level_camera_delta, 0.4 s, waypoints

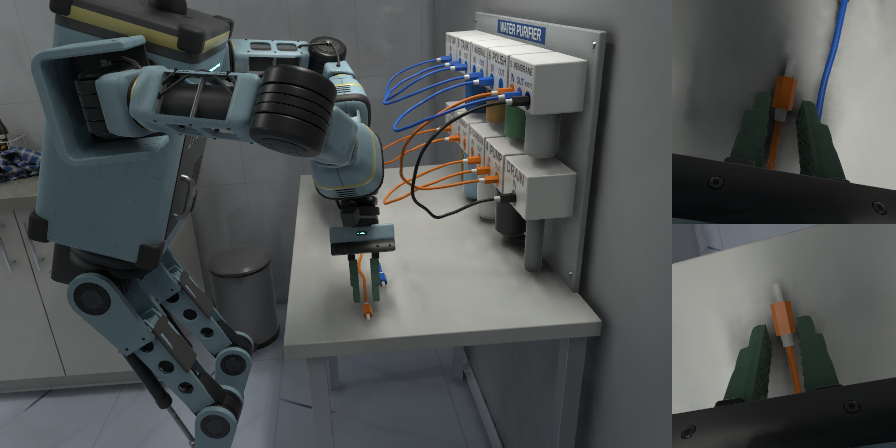R 17 499 856, 1 88 -47, -100 0 -2, 22. L 7 497 1304, 0 88 47, 100 0 1, 22. Base. Camera 529, -3 39 92, 100 7 0

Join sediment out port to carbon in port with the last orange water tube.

R500516492500500500500 L499516508500500500500 B500500500
